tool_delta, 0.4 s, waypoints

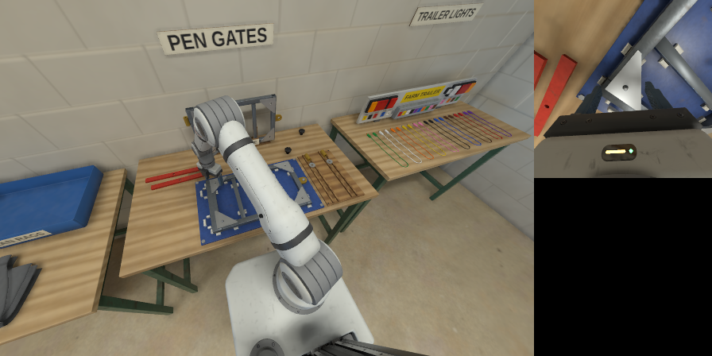R -275 726 577, 0 100 0, 90 0 -44, 79. Base. Camera 776, 0 78 63, 100 0 0

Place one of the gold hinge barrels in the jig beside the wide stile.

R559555462500500513500 B500500500
